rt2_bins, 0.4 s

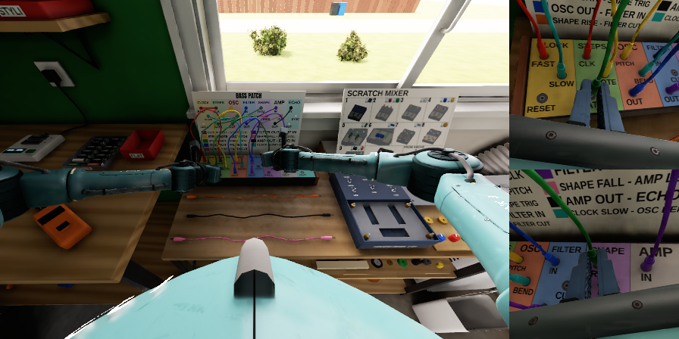R 638 -60 92, 77 21 -60, 27 -96 0, 9. L 570 145 92, 77 -20 -60, -25 -97 -1, 9. Base. Head 0 46. Camera 110 0 559, 70 0 -72, 0 -100 0

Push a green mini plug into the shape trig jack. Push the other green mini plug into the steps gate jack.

0 128 128 121 128 128 128 255 128 128 120 128 128 128 254 128 128 128 128 128
